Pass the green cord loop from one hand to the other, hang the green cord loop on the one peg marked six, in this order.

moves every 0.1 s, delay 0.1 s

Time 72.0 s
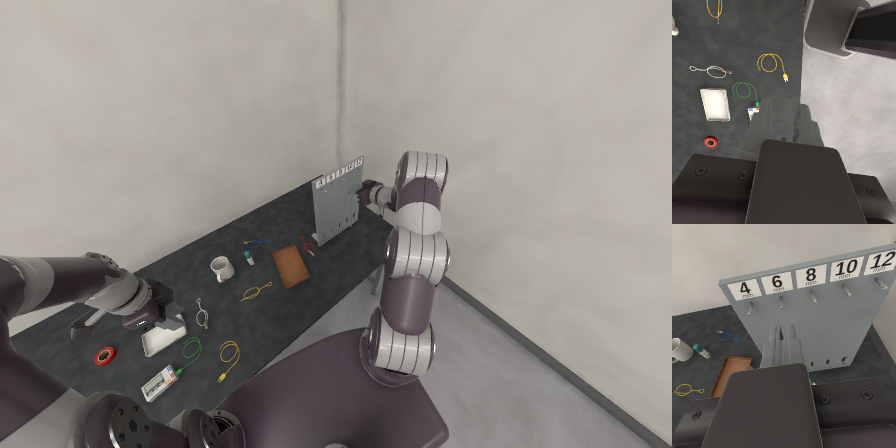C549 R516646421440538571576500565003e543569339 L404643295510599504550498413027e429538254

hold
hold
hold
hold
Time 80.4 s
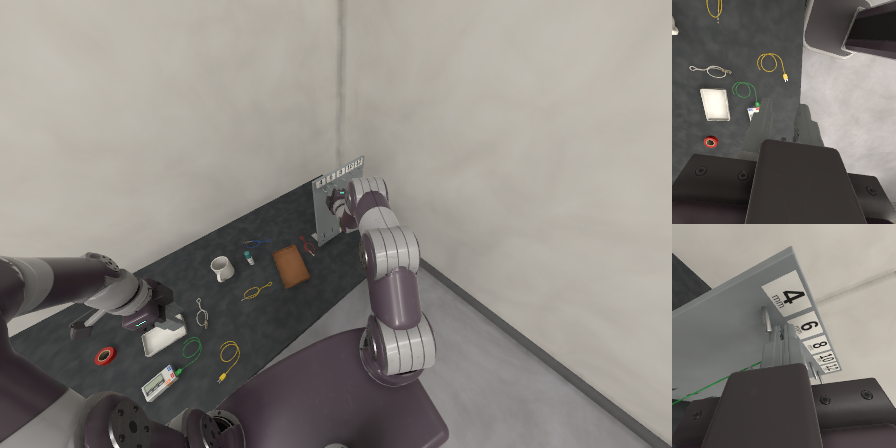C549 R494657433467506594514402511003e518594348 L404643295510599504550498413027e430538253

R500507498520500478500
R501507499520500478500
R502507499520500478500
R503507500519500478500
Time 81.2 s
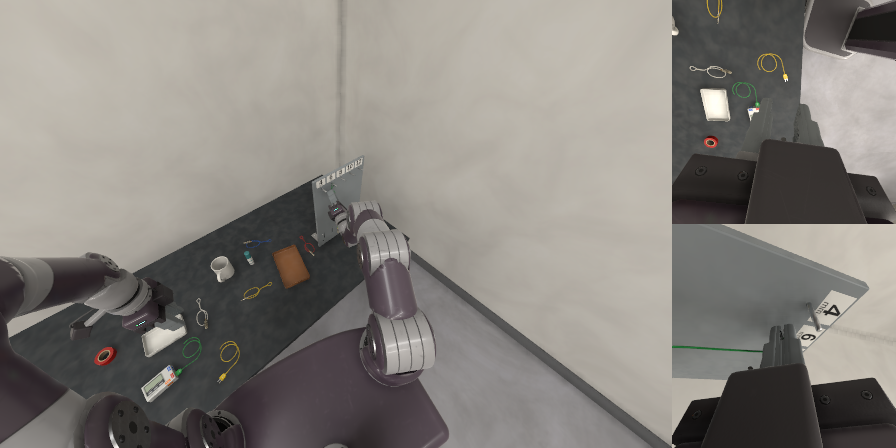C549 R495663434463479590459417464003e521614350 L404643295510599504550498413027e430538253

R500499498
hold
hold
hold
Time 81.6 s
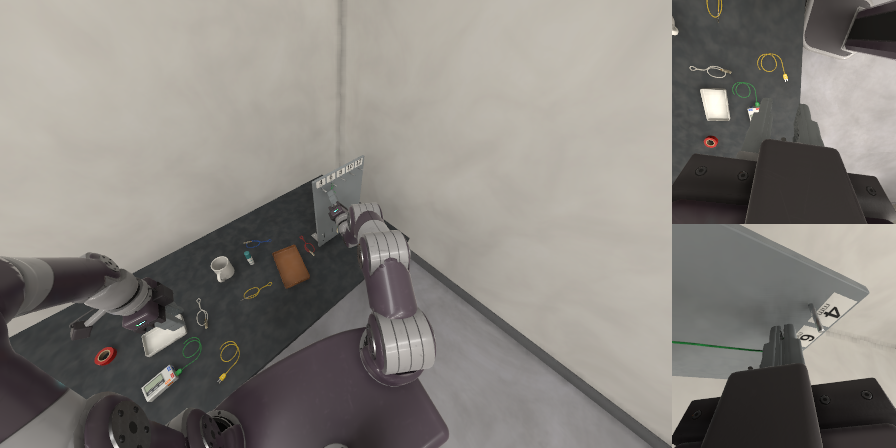C549 R495663434463478590457418462003e521615350 L404643295510599504550498413027e430538253

hold
hold
hold
hold
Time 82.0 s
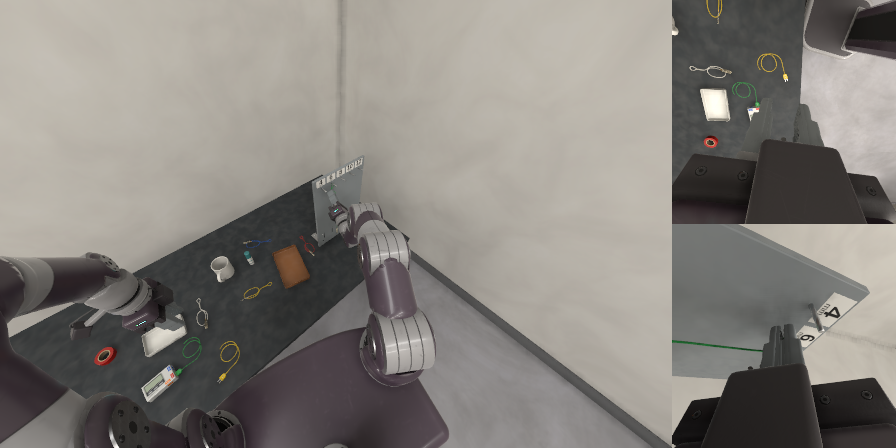C549 R495663434463478590457418462003e521615350 L404643295510599503550498413027e430538253

hold
hold
hold
hold
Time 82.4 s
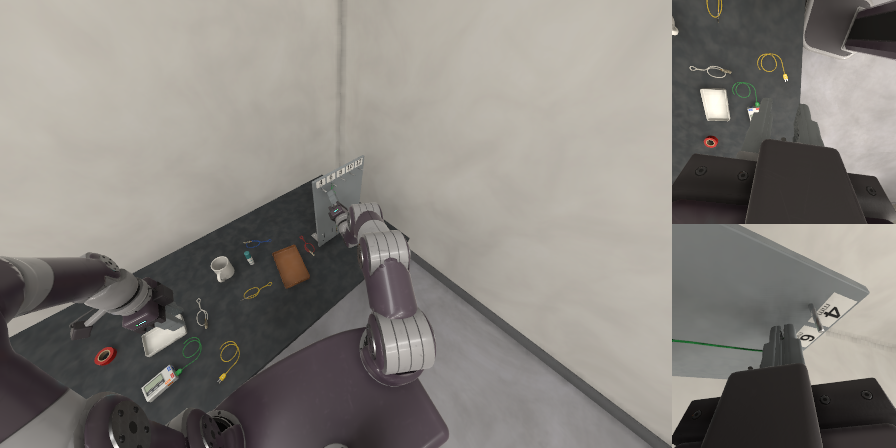C549 R495663434463478590457418462003e521615350 L404643295510599504550498413027e430538253

hold
R500499499500500500519
hold
hold
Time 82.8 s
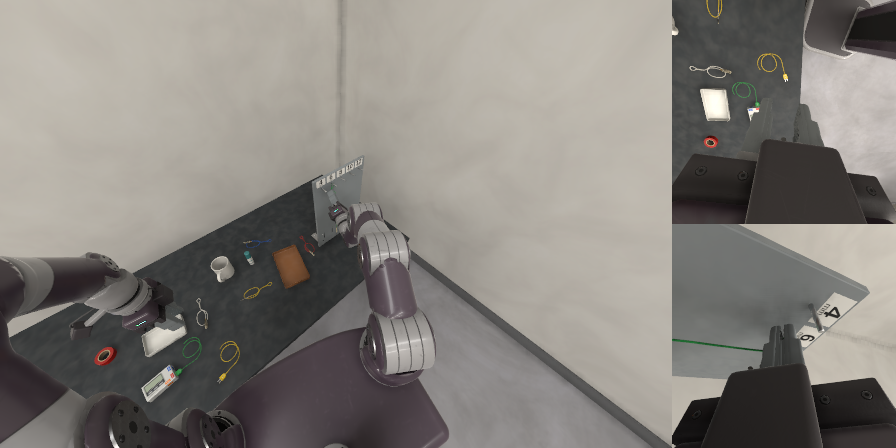C549 R495663434463478590457418462020e521615350 L404643295510599504550498413027e430538253

hold
hold
R498504496
R495511494
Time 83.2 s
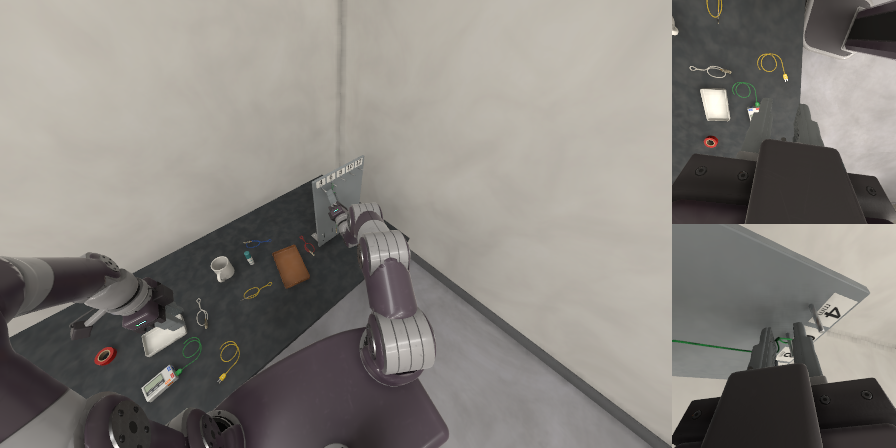C549 R495663434463478590457418462022e521616350 L404643295510599504550498413027e430538253

R495516490
R497518485
R505513480
R513506477
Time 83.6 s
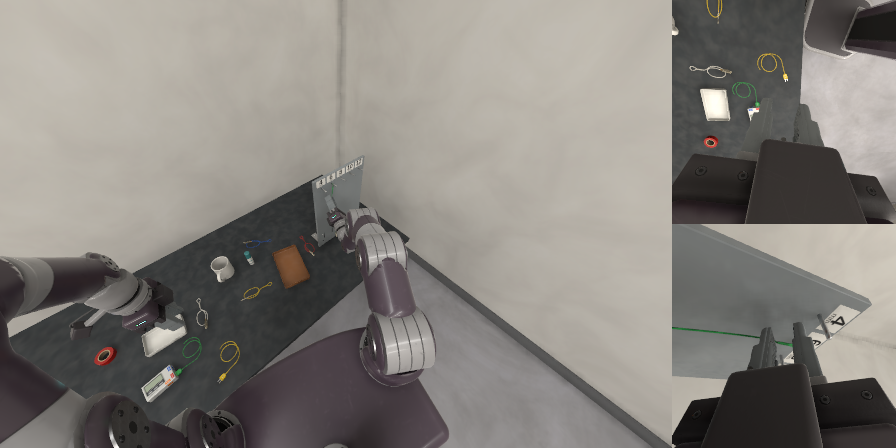C549 R493670429462478590457418462022e520620349 L404643295510599503550498413027e430538253

R518502476
R518502476
R518502476
R518502476
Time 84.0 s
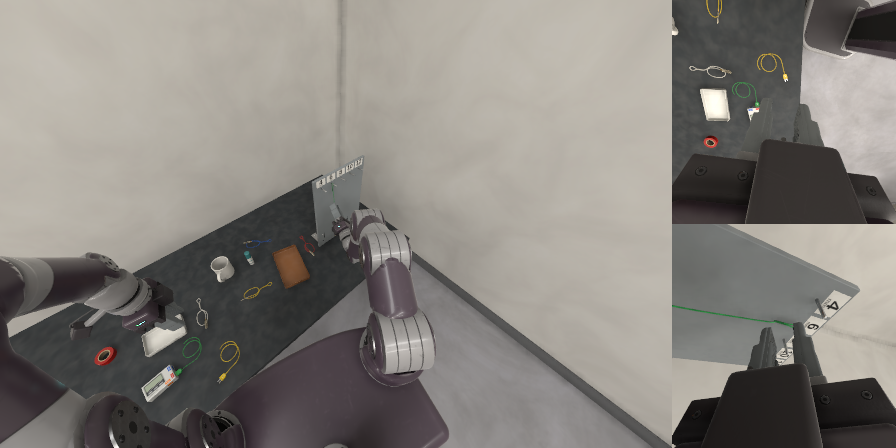C549 R500672419463478590456418462022e525619348 L404643295510599504550498413027e430538253

R516501480
R512500485
R507499490
hold
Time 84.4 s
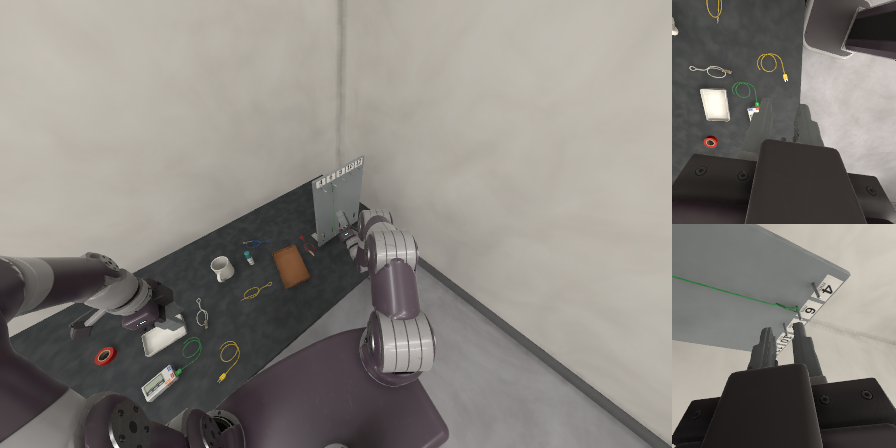C549 R506673412463478590456418462022e529618348 L404643295510599503550498413027e430538254

hold
hold
hold
hold
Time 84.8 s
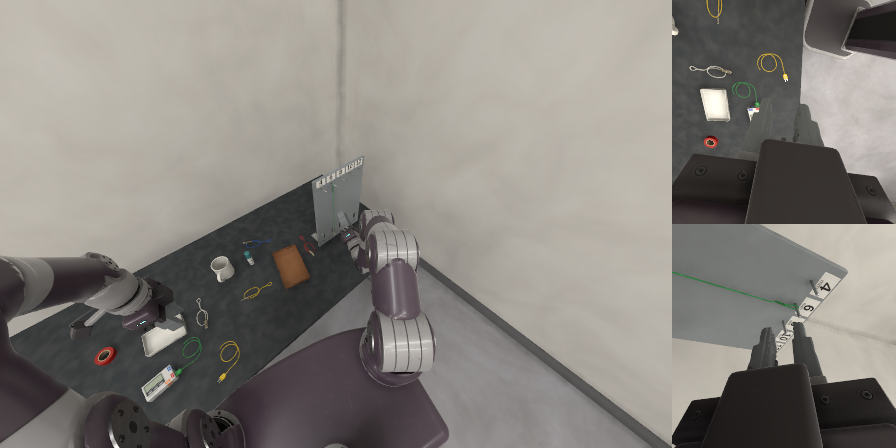C549 R506673411462478590457418462022e529618347 L404643295510599503550498413027e430538253

hold
hold
hold
hold
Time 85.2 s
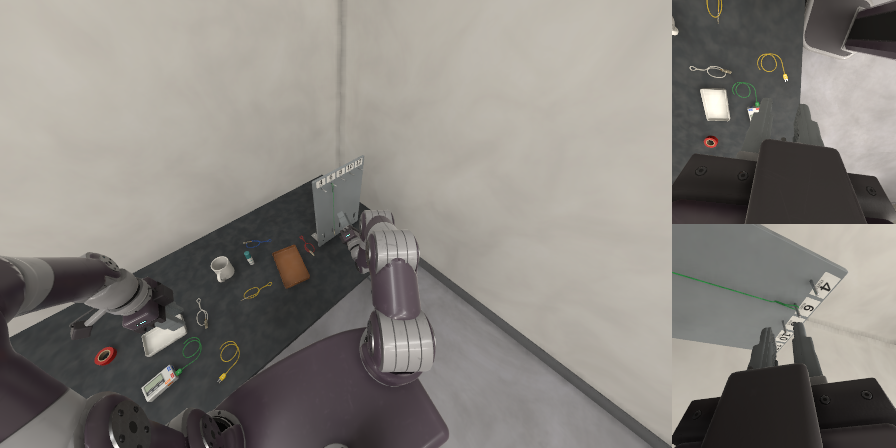C549 R506673411462478590457418462022e529618347 L404643295510599504550498413027e430538253

hold
hold
hold
hold
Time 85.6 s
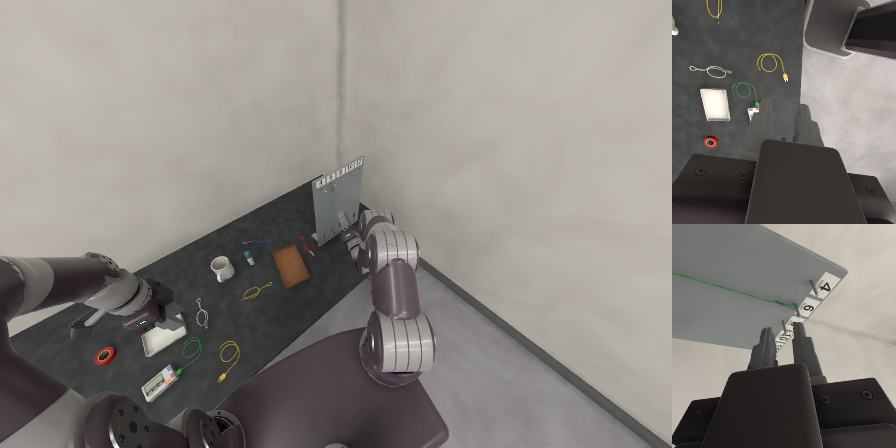C549 R506673411462478590457418462022e529618347 L404643295510599504550498413027e430538253

hold
hold
hold
hold
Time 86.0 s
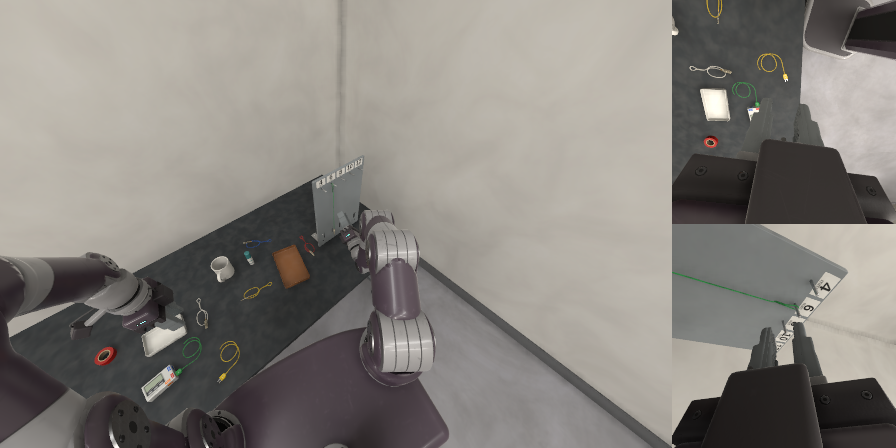C549 R506673411462478590457418462022e529618347 L404643295510599504550498413027e430538253

hold
hold
hold
hold
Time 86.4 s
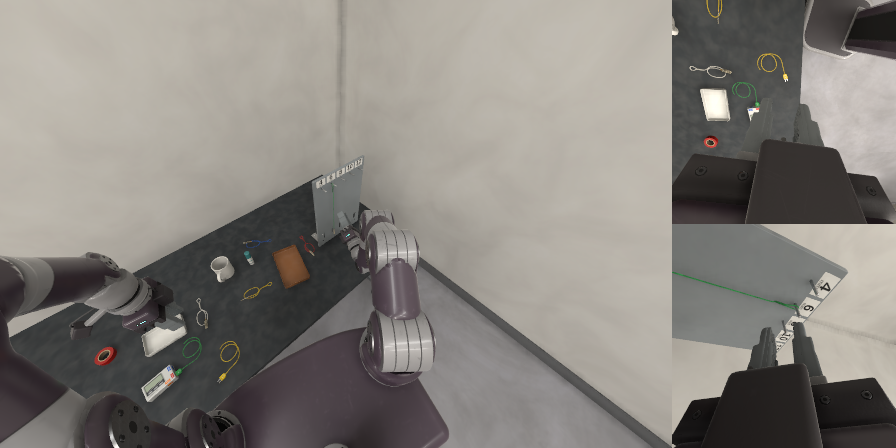C549 R506673411462478590457418462022e529618347 L404643295510599504550498413027e430538253

hold
hold
hold
hold
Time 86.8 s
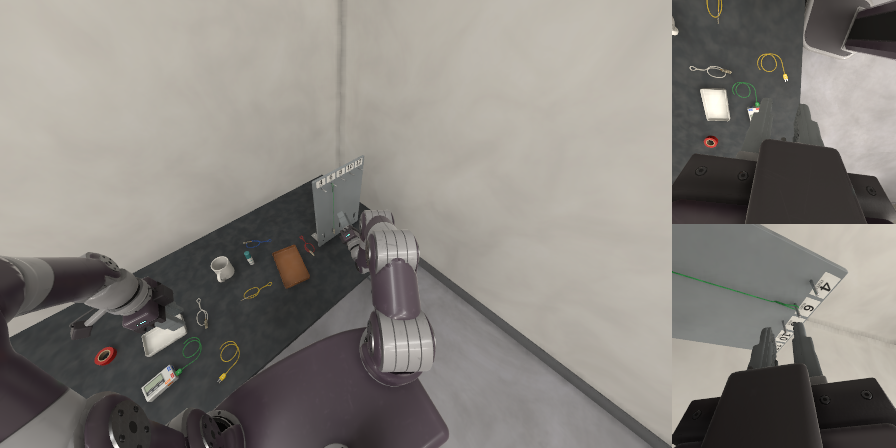C549 R506673411462478590457418462022e529618347 L404643295510599504550498413027e430538253

hold
hold
hold
hold
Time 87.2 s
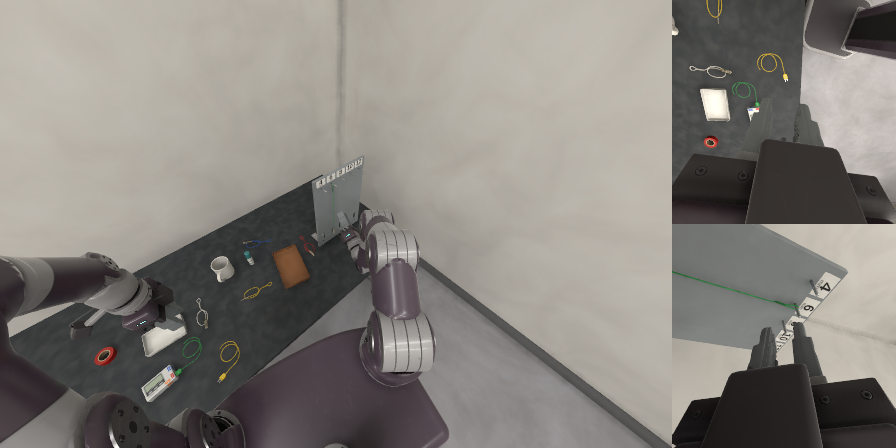C549 R506673411462478590457418462022e529618347 L404643295510599504550498413027e430538253

hold
